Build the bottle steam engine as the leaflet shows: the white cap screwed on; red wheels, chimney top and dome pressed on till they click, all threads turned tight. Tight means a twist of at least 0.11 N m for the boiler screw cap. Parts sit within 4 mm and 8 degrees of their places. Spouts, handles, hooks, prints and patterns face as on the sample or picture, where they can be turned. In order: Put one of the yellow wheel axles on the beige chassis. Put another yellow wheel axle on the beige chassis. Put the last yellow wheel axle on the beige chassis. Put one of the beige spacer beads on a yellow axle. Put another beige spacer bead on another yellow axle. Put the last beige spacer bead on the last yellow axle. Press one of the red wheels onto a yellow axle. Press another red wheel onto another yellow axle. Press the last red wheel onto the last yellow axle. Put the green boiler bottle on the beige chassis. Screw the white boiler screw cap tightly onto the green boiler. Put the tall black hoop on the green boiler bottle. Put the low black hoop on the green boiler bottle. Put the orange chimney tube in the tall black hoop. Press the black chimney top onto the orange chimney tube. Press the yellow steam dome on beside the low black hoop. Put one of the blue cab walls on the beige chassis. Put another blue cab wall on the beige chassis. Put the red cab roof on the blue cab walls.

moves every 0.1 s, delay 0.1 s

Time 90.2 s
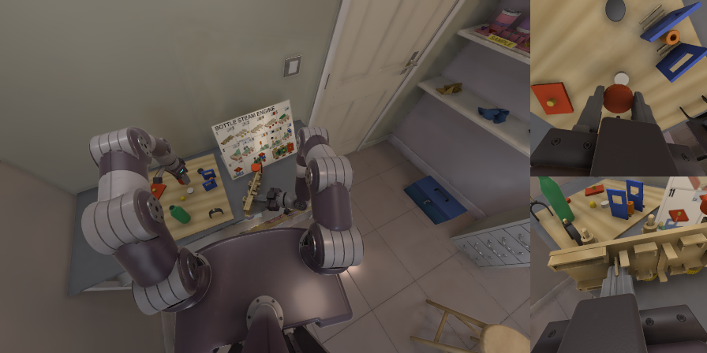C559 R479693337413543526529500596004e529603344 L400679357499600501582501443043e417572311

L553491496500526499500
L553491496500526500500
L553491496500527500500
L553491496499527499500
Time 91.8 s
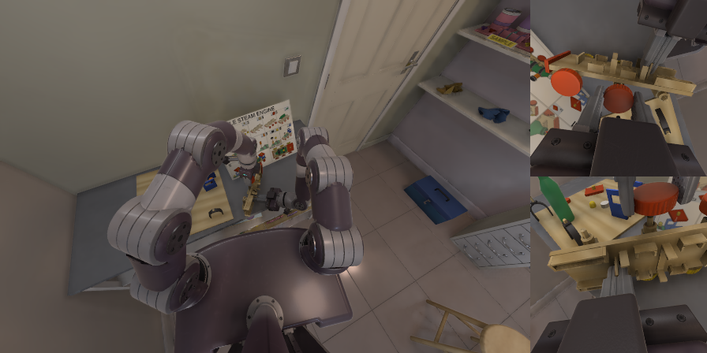C559 R479693337413543526529500596004e528603344 L475672352500600501474501403043e459565307

hold
L500499499500500500500
hold
hold
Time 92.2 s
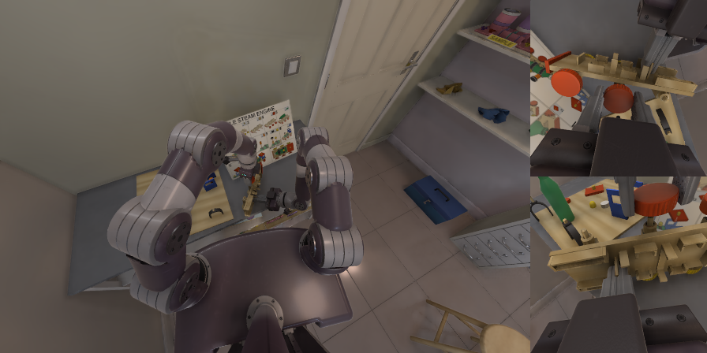C559 R479693337413543526529500596004e528603344 L475672352500600501473501404043e459565307

L499501498
L500503498
L500504498
L500504499
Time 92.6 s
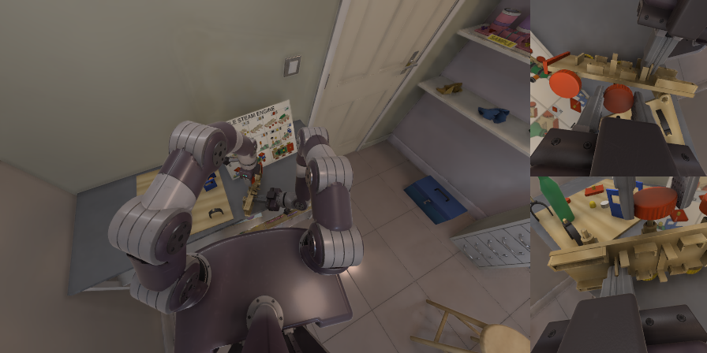C559 R479693337413543526529500596004e529603344 L475673352500600501473501404043e459566307

L500505499
L500505499
L499504499
L499504499
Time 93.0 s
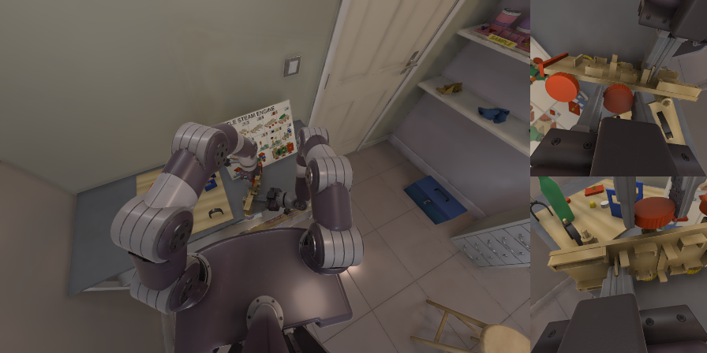C559 R479693337413543526529500596004e528603344 L475675352500600501473501404043e459567308

L500506499
L500505499500500500500
L499504499
L499506498
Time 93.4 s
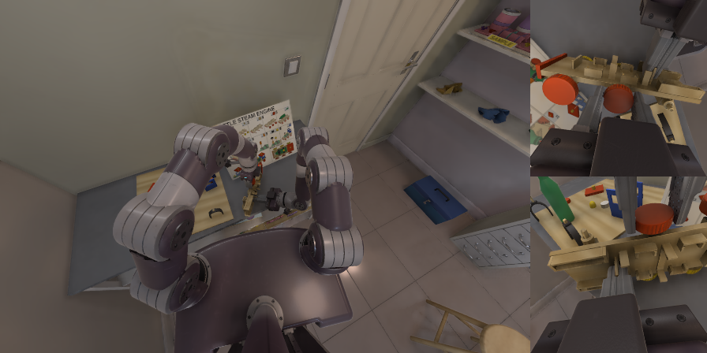C558 R479693337413543526529500596004e529603345 L475677352500600501473501404043e460568309

L500507499
L500509499
hold
R500499500 L500500500
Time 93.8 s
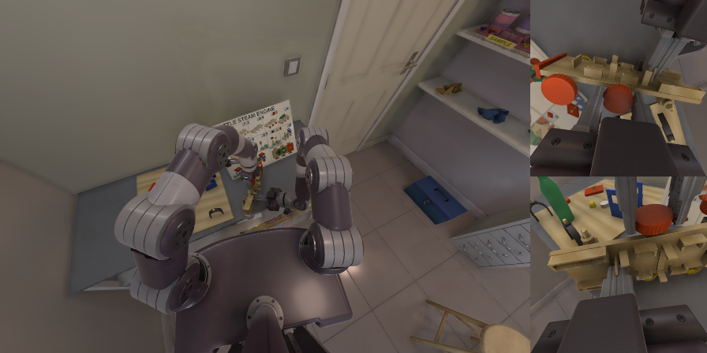C558 R479693338414543527529500596004e528603345 L475677353499600501473500404043e460569310

L500500499
L500500499
hold
hold
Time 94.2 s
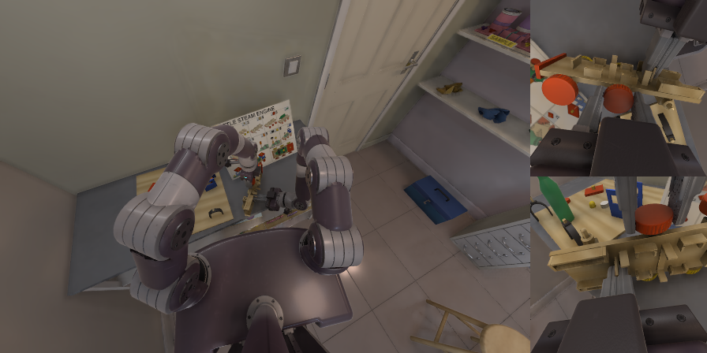C559 R479693337413543526529500596004e529603344 L475677353500600501473501404043e460568309

hold
L499500498500500500514
hold
hold
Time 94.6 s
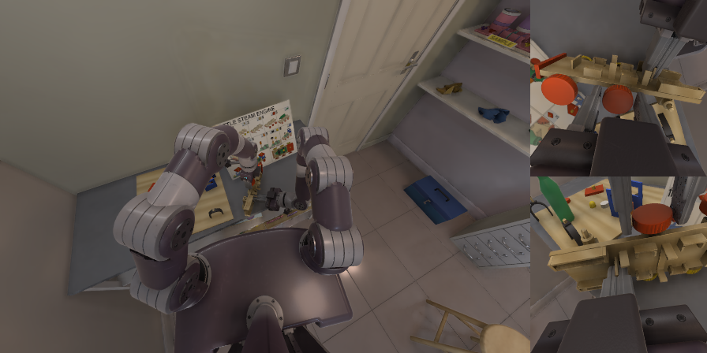C559 R479693337413543526529500596004e529603344 L475677352500600501473501404057e460568309

hold
L500496499
L500486499
L497476498500499500500
L488469496500494500500
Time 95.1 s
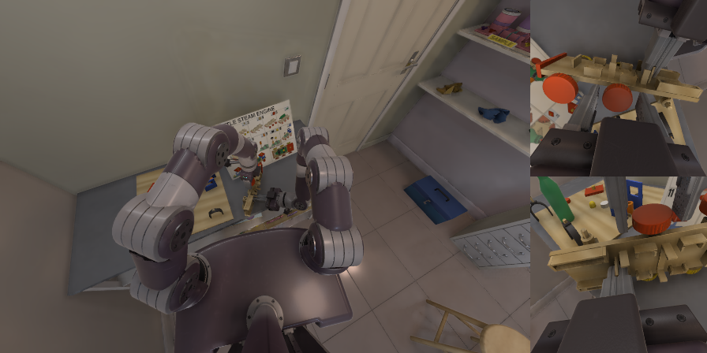C559 R479693337413543526529500596004e529603344 L475674352500600501474501404057e459565307

L476468492500488500505
L463478489500484500500
L453490485499482500500
L449496484499481500500
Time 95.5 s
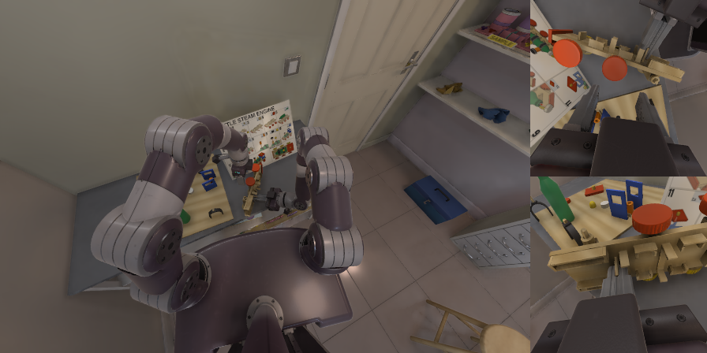C558 R479693337413543526529500596004e529603345 L466663350500600501489501401057e452557302

L448499484500480500500
L448500484500479501500
L449499484499478501500
L449500484499477501500
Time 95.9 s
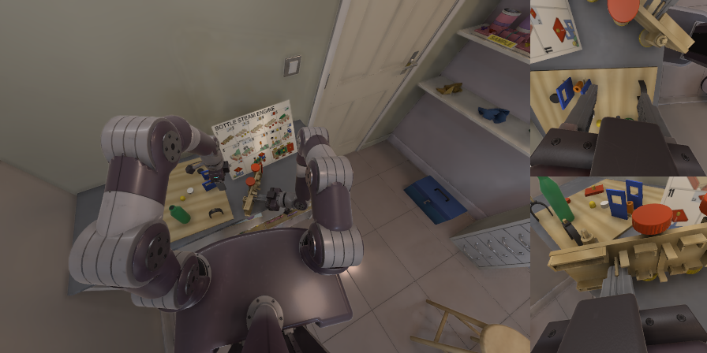C559 R479693337413543526529500596004e529603345 L443662344501600501518501402062e441553298

L448500484500477501500
L448500484500477501500
L448499484499476501500
L449500484499476501500
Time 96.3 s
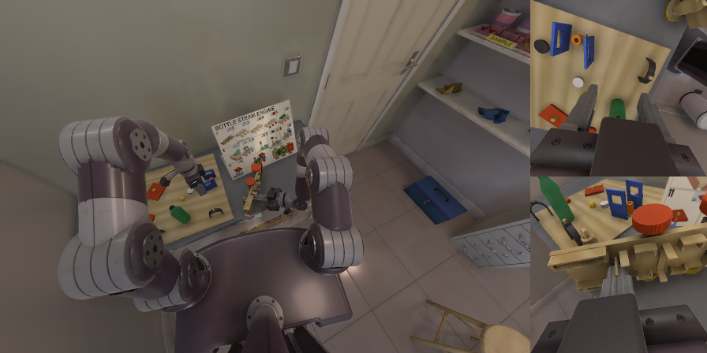C558 R479693337413543526529500596004e529603345 L418662337501600501554500416062e427551294

L449500485500476501500
L448500485500476501500
L448499484499476501500
L449500484499476501500
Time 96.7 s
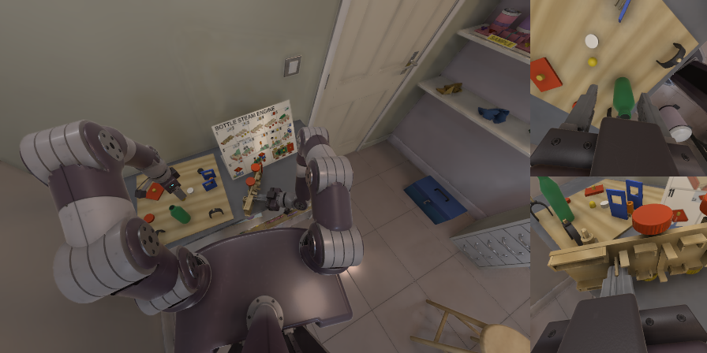C558 R479693337413543526529500596004e529603345 L396662331501600500580499441062e415553291

L449500484500476501500
L449500485500477501500
L449502485499477501500
L451510485499477501500
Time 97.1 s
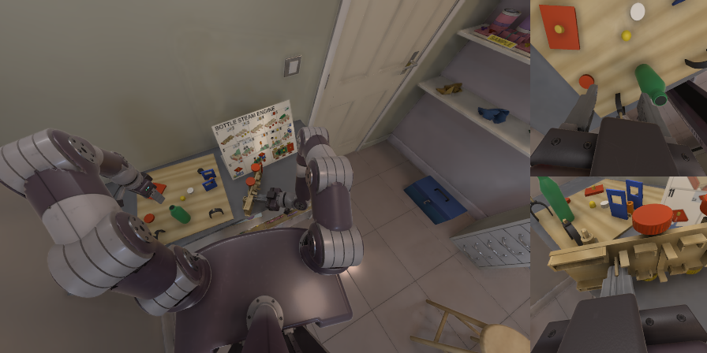C558 R479693337413543526529500596004e529603345 L376662325501600500595499468062e407555289

L456520486500478501500
L465533489500480502500
L476544492499481502500
L486550494500481501500
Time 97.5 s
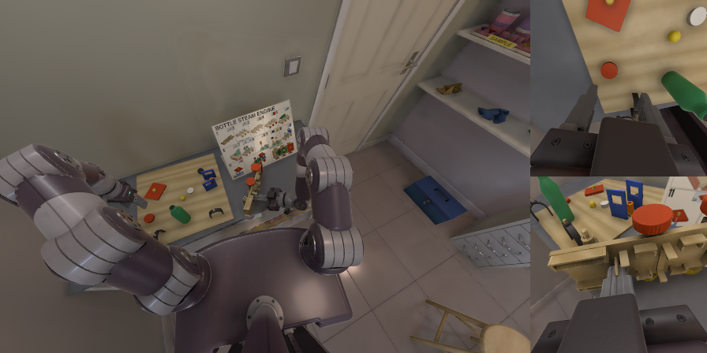C558 R479693337414543526529500596004e529603345 L356674320501600500600499503062e391568291

L493548496500483501500
L498540498500487501500
L500529499500491501500
L501514499
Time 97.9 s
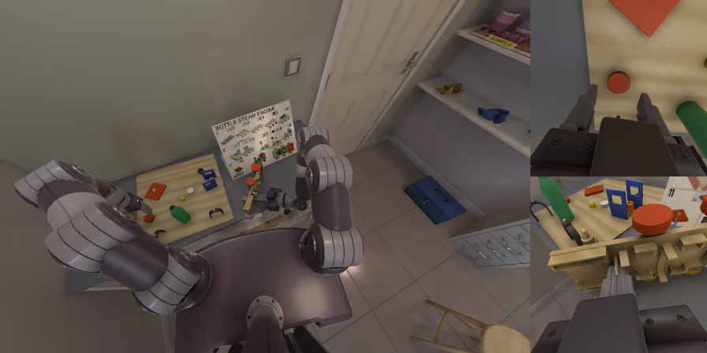C559 R479693337414543526529500596004e529603345 L353691319501600499597499524062e386579293

L501503499501499501500
hold
hold
L502508499500499501500
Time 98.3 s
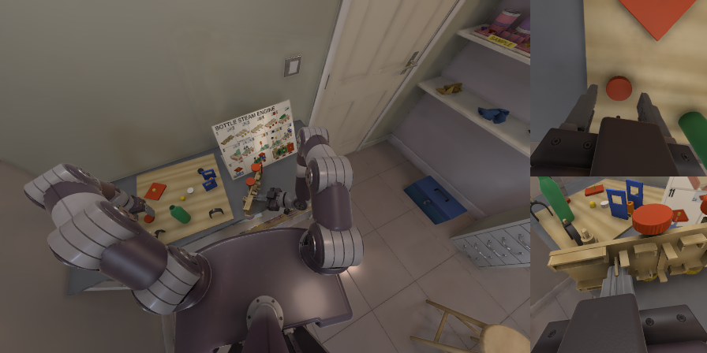C558 R479693337413543526529500596004e529603345 L353695319500600500596500528062e385582294

L502517498
L502518498
L502515499
L501509499
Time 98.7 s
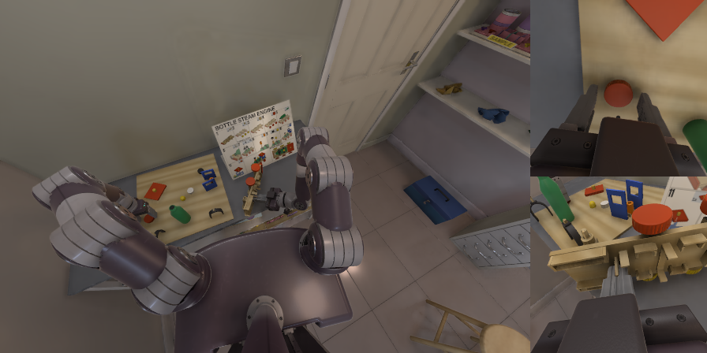C559 R479693337414543526529500596004e529603345 L353701318500600500596500529062e384587294

hold
hold
L501499499500500500460
L501499499500500500460
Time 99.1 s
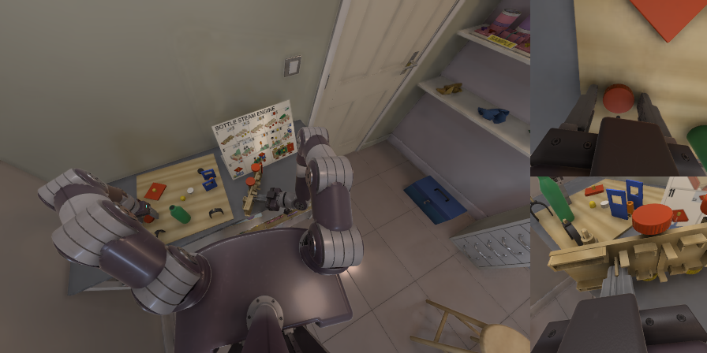C558 R479693337413543526529500596004e529603345 L353704318500600500596500529062e384589295

L501498499500500500460
L501498499500500500490
L501499500501500500490
L501499500501500501490
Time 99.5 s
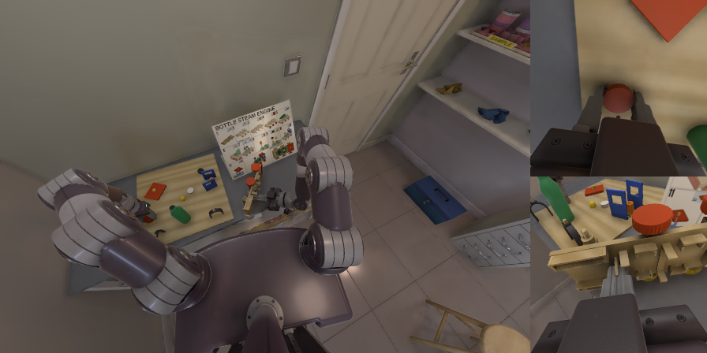C559 R479693337413543526529500596004e529603345 L353703318500600500596500529043e384589295

hold
L501499499500500500500
hold
hold
hold
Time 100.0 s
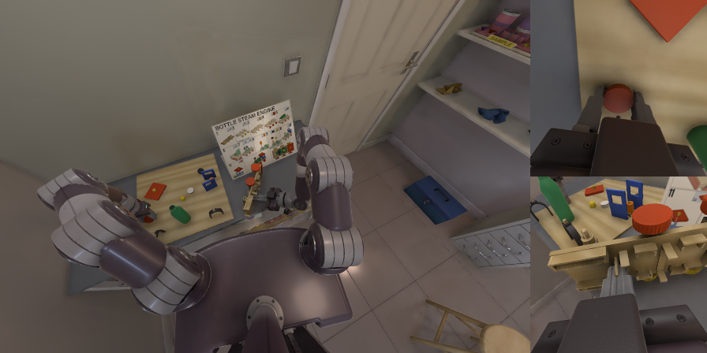C559 R479693337413543526529500596004e529603345 L353704318500600500596500529043e384589295

L501485499500502500500
L501470500500505500500
L503456500500511500500
L505449500500516500500
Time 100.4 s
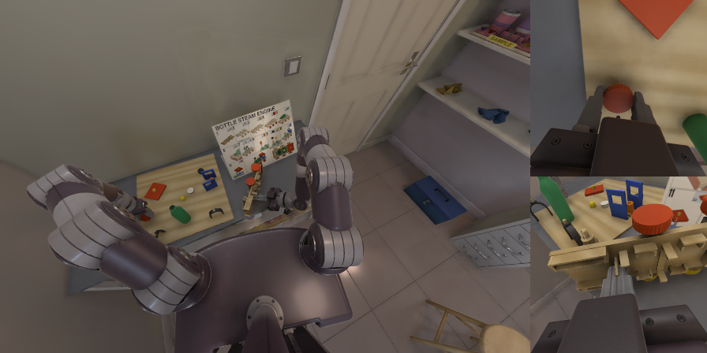C559 R479693337414543526529500596004e529603345 L354695318499600500597500523043e386583294

L508445500499518499500
L512446501499519499500
L519449502500521499500
L528454503500522499500
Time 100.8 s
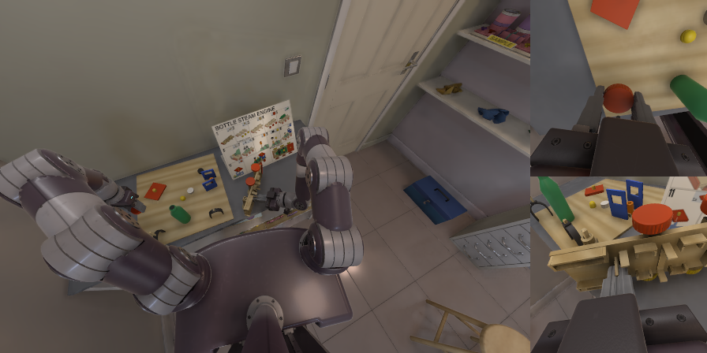C558 R479693337413543526529500596004e529603345 L358672319499600500600501496043e393566290

L540467505500523499500
L549482506499523499500
L553492507500524500500
L555497506500525499500
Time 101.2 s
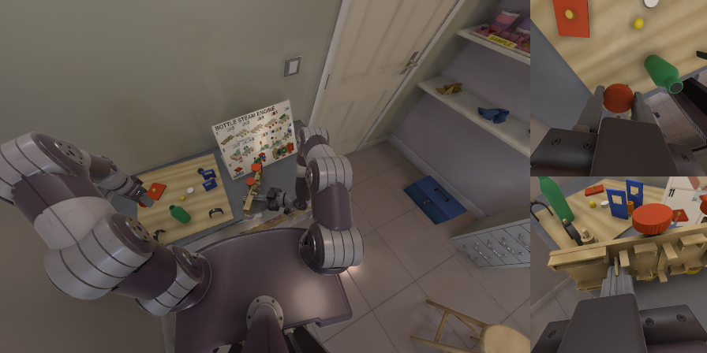C558 R479693337413543526529500596004e529603345 L375661321499600500592501462043e406553287

L556499506500525499500
L556500506500524499500
L555499506500525499500
L555499506500525498500
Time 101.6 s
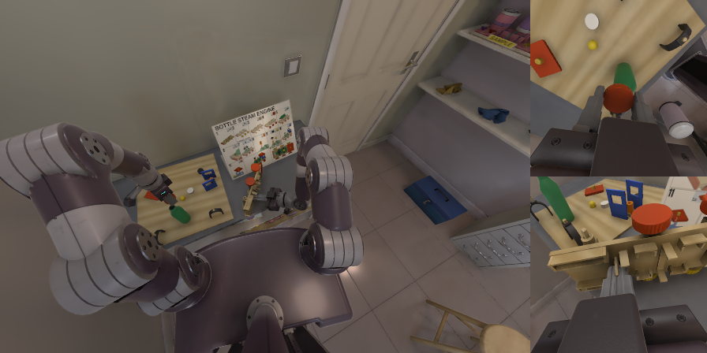C558 R479693337413543526529500596004e529603345 L402660324498600500569501427043e422548287

L556500507500525498500
L556500507500525499500
L556500506500525499500
L555499506500524499500
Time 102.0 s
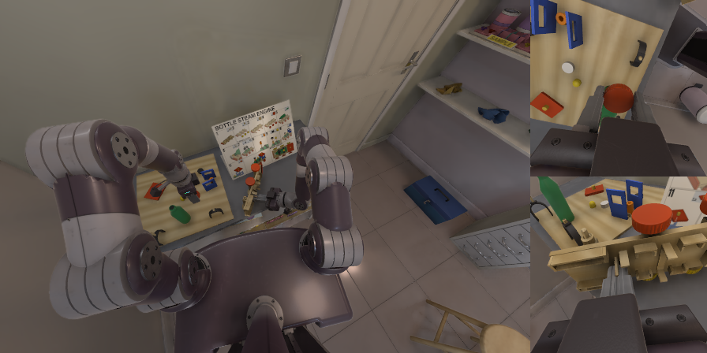C558 R479693337413543526529500596004e529603345 L423661327498600500541501409043e430547288

L555500506500523498500
L555500507500522498500
L555500507501522499500
L555503506501521499500
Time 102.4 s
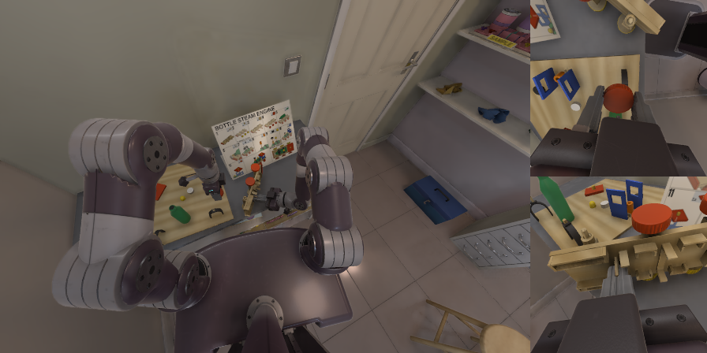C558 R479693337413543526529500596004e529603345 L447661330499600500508500400043e442547290

L552511505500519498500
R500499499 L546520505500518498500
L530525503500514499500
L514525501500510499500
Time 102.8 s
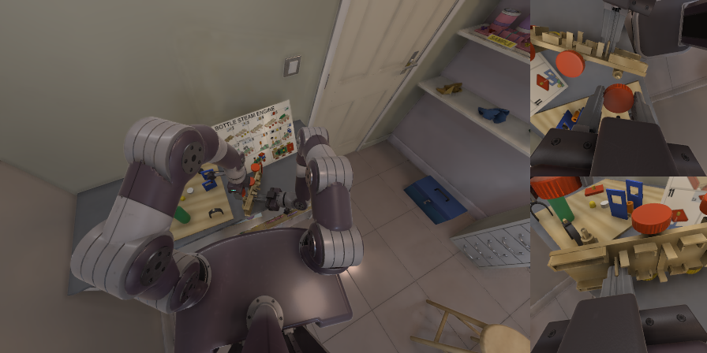C559 R479693337413543526529500596004e528603345 L468668333499600500478500402043e455554296

L504515500501505499500
L501505499
hold
hold
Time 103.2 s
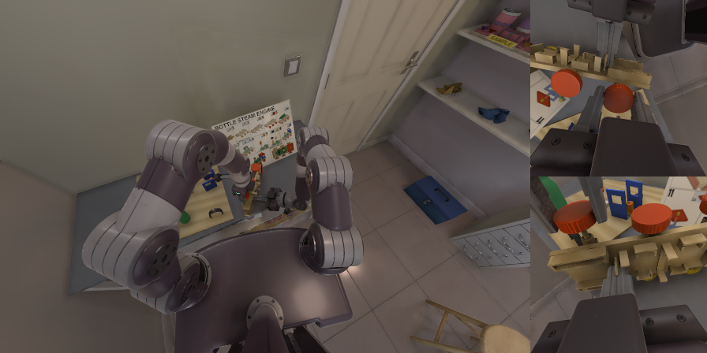C559 R479693337413543526529500596004e529603345 L470672333500600501474501403043e457557298

hold
hold
L499500499
L498500499
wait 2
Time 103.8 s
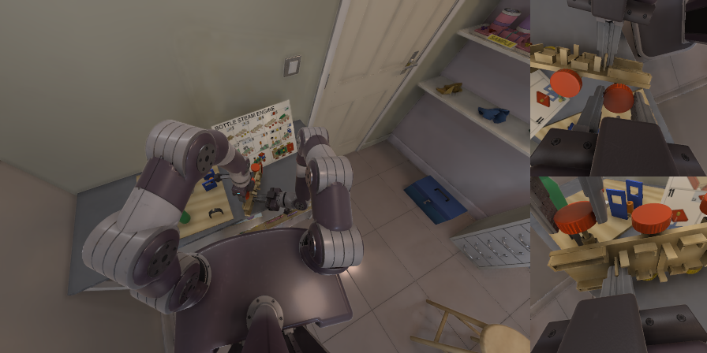C559 R479693337413543526529500596004e529603345 L469673333500600501474501403043e456557298

hold
L500500499
L499502498
L499504498
L499504499
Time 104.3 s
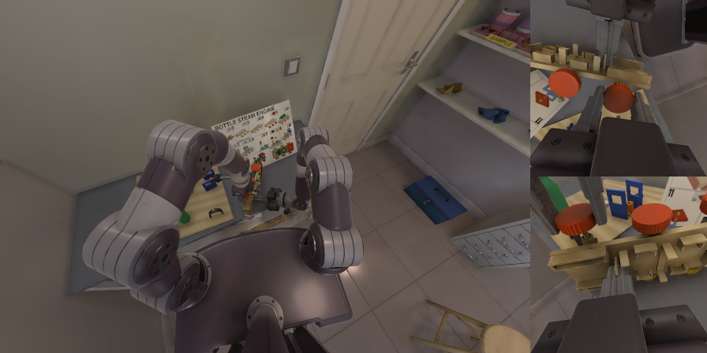C558 R479693337413543526529500596004e529603345 L469674333500600501474501403043e456558299

L499504499
L499504499
L500504499
L500504499
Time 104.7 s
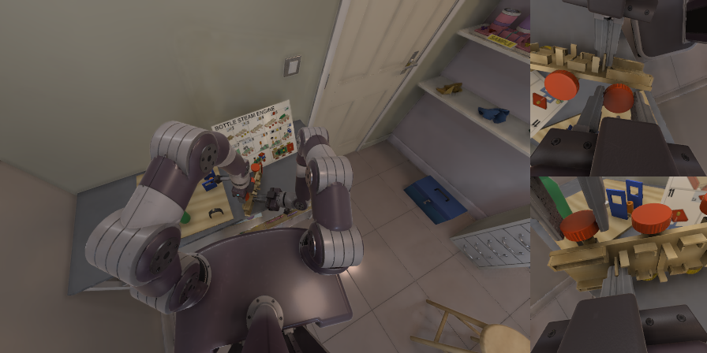C559 R479693337413543526529500596004e529603345 L469676333500600501474501403043e457559299

L500504499
L499504499
L499504498
L500505498
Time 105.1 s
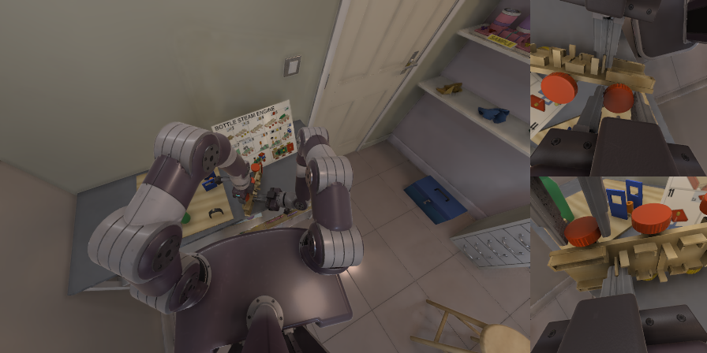C558 R479693337413543526529500596004e529603345 L469677333500600501474501403043e457560300

L500507498
L500508498
L499509498
L500499500500500500500
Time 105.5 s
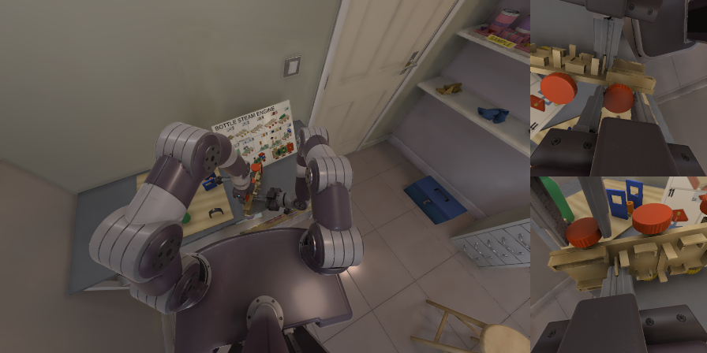C558 R479693338413543526529500596004e529603345 L469678334499600501474501403043e457561301

L500499499
L500500499
hold
hold
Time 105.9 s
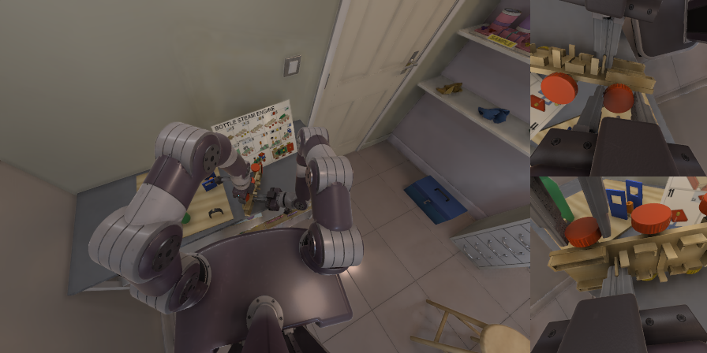C558 R479693337413543526529500596004e529603345 L469678333499600501474501403043e457560301

hold
L499500499500500499514
L499500498
hold
